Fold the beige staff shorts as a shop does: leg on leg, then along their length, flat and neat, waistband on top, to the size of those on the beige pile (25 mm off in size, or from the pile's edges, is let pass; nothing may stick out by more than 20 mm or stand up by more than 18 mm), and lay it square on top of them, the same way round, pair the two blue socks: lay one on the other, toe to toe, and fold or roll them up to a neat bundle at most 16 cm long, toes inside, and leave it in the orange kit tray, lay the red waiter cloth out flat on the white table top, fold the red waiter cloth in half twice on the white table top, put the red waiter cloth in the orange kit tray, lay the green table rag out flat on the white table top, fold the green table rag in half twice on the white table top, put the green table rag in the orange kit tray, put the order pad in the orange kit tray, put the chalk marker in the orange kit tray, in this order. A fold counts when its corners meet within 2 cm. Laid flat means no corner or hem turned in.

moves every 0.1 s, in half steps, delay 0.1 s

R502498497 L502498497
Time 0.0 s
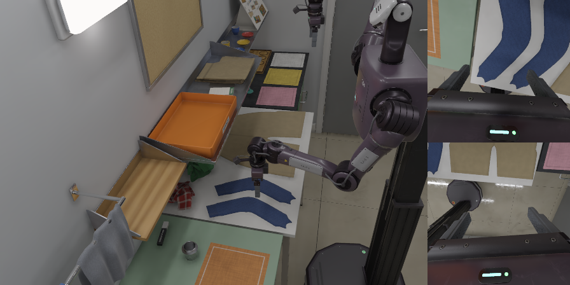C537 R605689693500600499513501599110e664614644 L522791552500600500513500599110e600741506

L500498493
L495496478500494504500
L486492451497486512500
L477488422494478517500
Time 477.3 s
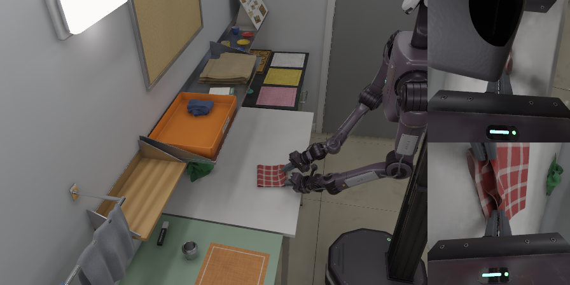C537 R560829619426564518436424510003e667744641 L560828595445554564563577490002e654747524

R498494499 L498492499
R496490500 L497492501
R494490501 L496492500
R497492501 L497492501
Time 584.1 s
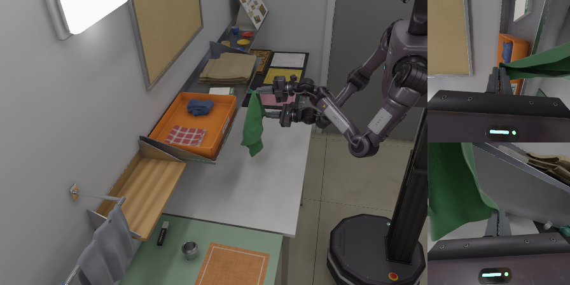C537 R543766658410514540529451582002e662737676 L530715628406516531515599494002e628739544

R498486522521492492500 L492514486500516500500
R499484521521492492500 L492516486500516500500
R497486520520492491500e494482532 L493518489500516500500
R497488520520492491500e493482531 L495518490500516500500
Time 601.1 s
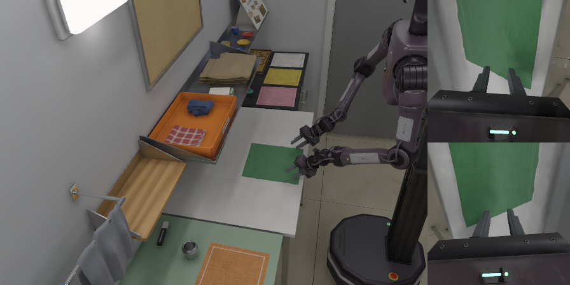C537 R582825663428568515433427513032e677731698 L566825606434568531562573471034e662746535

R503514499 L501516498
R503510499 L503510499
R503504499 L506504499
R508500498500500500503 L508502498
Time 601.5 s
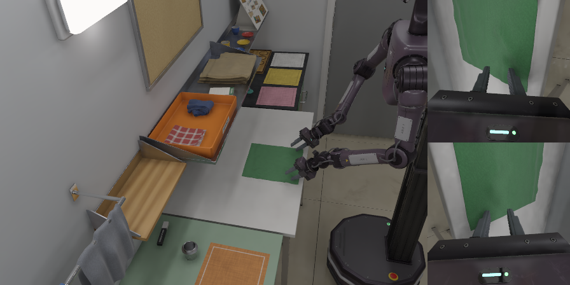C537 R582828663428568515434426513032e676733696 L566828606433568531561574471034e661746536

R514500497500500500503 L514502497
R519500495500500500503 L519502493
R524500491498500499503 L524502491
R530502490 L527502491
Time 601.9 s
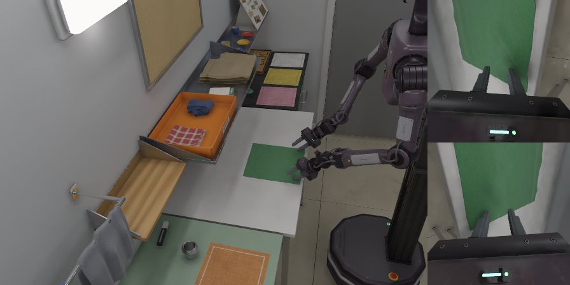C537 R585828662428568514434426513034e677733697 L569828606433568531561574471034e663746536

R529502492 L528502489
R529502492 L525502490
R526502492 L524502491
R523502493 L521502492
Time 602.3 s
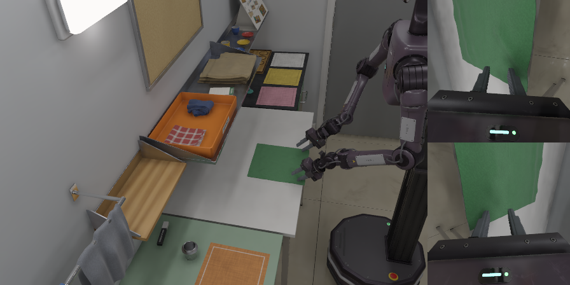C537 R591828661428568514434427514034e680733698 L574828604433568531561574471033e666745533

R518502494 L516502493
R511502497 L510502495
L507502497
hold
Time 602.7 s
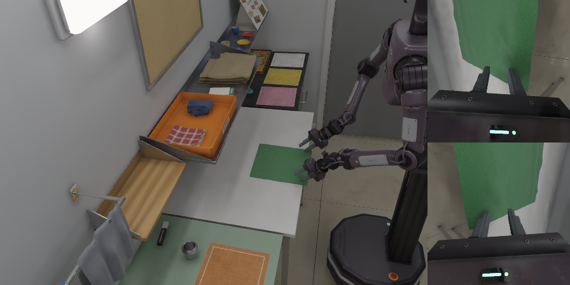C537 R593828660428568514434427514034e681733698 L576828603433568531561574471033e668745532

R503496499 L503496499
R503490499 L503490499
R501480498 L501480498
R501474498502500501500 L502474497
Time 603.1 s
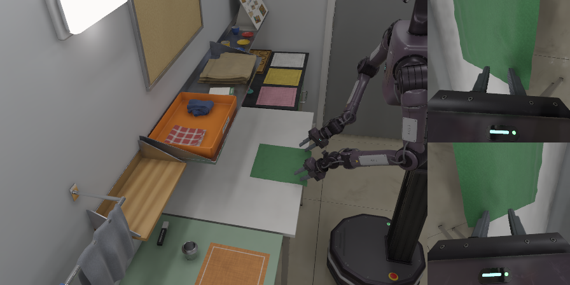C537 R594827660428568514433427514035e682733699 L576826604434568531562573471034e668745531

R506478499501500503500e497492512 L508480495501500503500
R512486496501500506500 L510488495501500506500
R522488495501500510500 L520488491504500509500
R530488493502500513500 L527486486506498513500
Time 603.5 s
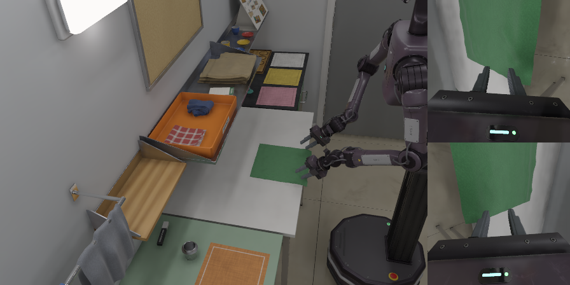C537 R595823659426566515435425513035e682731701 L578823603432566532560575472034e670744529

R536488492503500518500 L532486482508498517500
R537488490503500521503 L533488481510498518503
R536494492503500521500 L532492482510498518500
R531498496503500521500 L529498483509500520504
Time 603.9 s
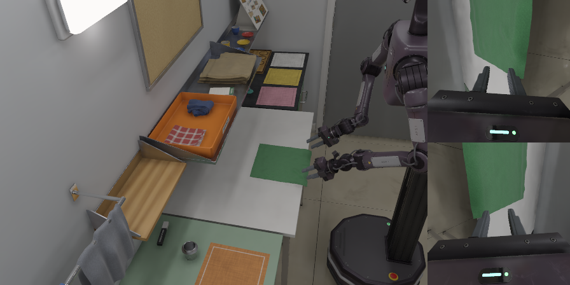C537 R603820658418555515446417512035e686733699 L585820599424555535550583478034e677742524

R531504496503500521500 L527506484509500520500
R533510497503502521500 L525512483509498520500
R528514496503502521500 L521514485509498520500
R522518499505500522503 L517518487509498520503
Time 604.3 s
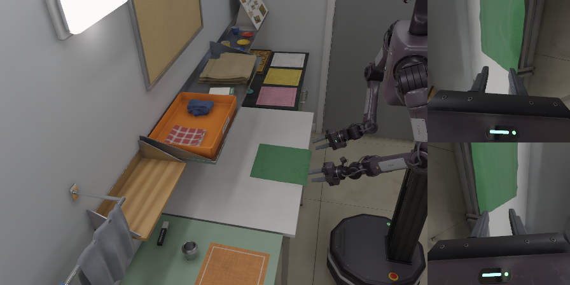C537 R609822657411541517460409510038e689738693 L590822595417541537538591484038e680741524

R513522501503500521500 L509524489507498519500
R505526503503500521500 L501526494508498517500
R501528503503502518500 L500528496508498514500
R499528502503502514500 L500528496506498513500
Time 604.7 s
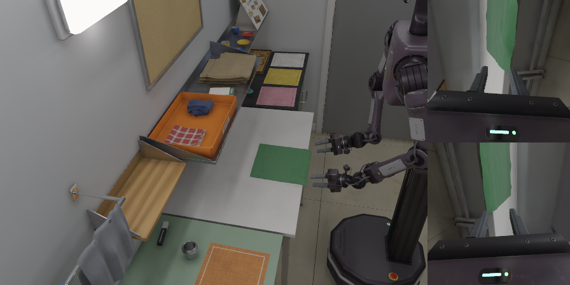C537 R611827658405526518475403507041e691744678 L592827593412527538525596491041e680743532

R489516503503500514500 L500524496505500510500
R491510504503500511500e491504386 L501516498503500507500
R511514502502502501500e494498414 L503510499502498504500
R522516502e498496454
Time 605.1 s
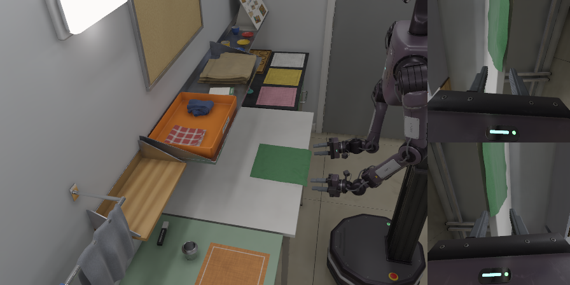C537 R609831658403517519484402506041e689747656 L592832593410519539518598494041e676746541

R512504500e498498487 L502500501500500500500
R503500502500500500500
hold
R499500502
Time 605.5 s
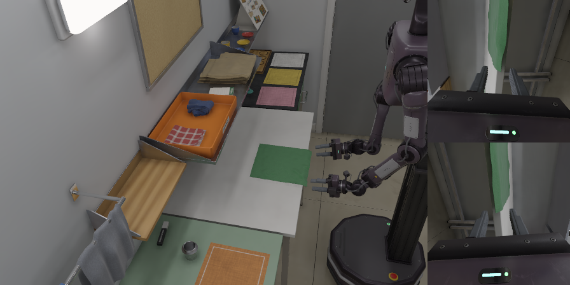C537 R612832658404519519482402506041e689747650 L592832593410519539518598494041e675746543

hold
hold
hold
R493500500 L496500502
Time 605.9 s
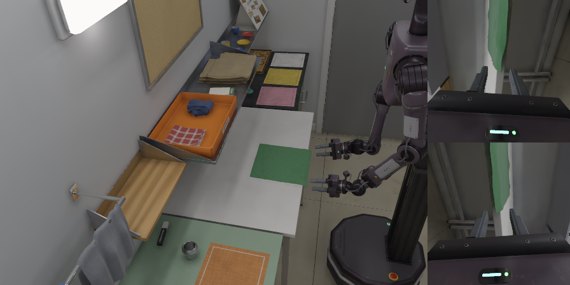C537 R612832658404519519482402506041e689747649 L592832593410519539518598494041e675746543

R486500500 L487500506
R477502502 L478500510
R471502505e490500505 L473502509
R471500505 L473500509
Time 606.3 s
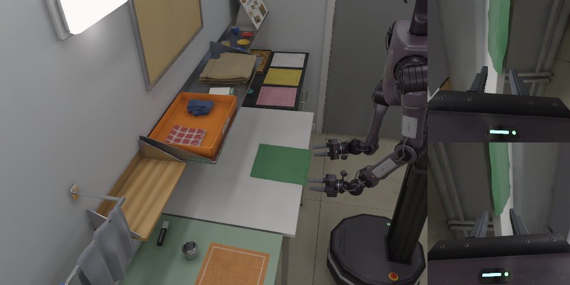C537 R608833658404519519482402506041e687747649 L588833595410519539518598494041e673746544

R477500507500500500497 L476498509500500500497
R485498505 L486498508
R492498502e503500511 L493500503
hold
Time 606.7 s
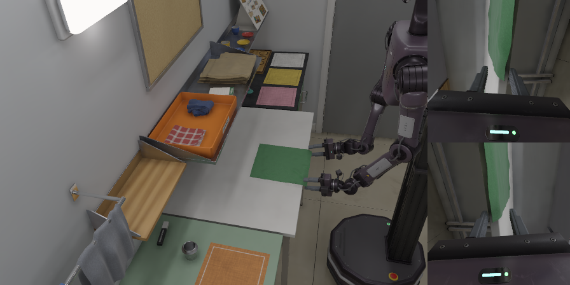C537 R603833659404519519482402506041e685746650 L583833596410519539518598494038e669747546

hold
L502498501
R503500499500500500490 L500498500500500500490
Re505502508
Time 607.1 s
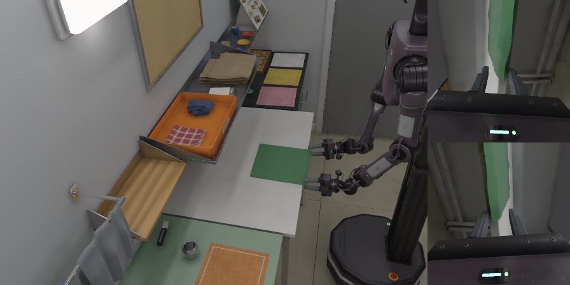C537 R602833659404519519482402506031e686746651 L583833596410519539518598494031e669747547

hold
R502498501 L503498499
hold
hold
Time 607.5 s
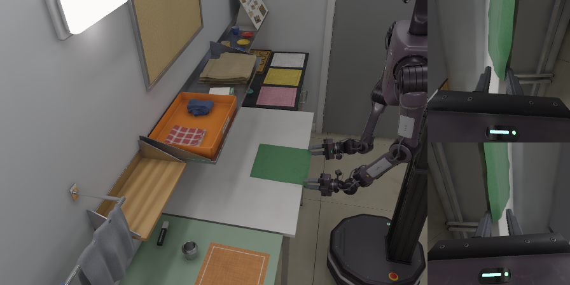C537 R603833660404519519482402506028e686747652 L583833596410519539518598494028e669747546

R501498498500500500492 L503498499500500500492
hold
R503498499
hold
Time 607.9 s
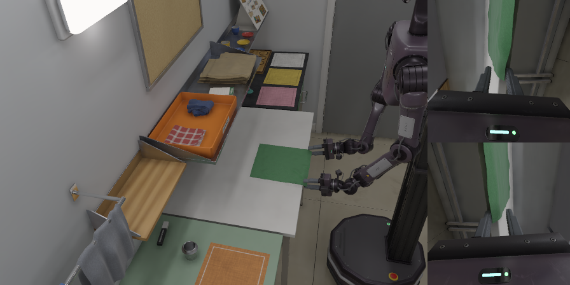C537 R602833659404519519482402506028e687747652 L583833596410519539518598494028e669747546

hold
hold
R502498501500500500493 L500498500500500500493
R503498499 L503498499
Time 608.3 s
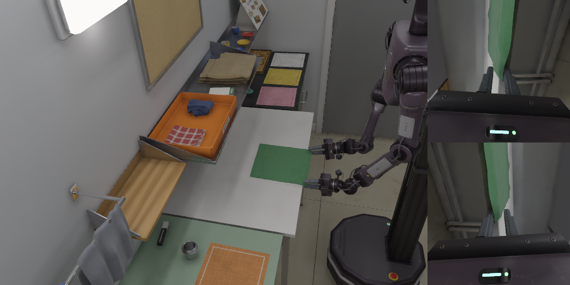C537 R602833659404519519482402506013e687747652 L583833596410519539518598494013e669747546

hold
hold
R502498501500500500487 L500498500500500500487
hold
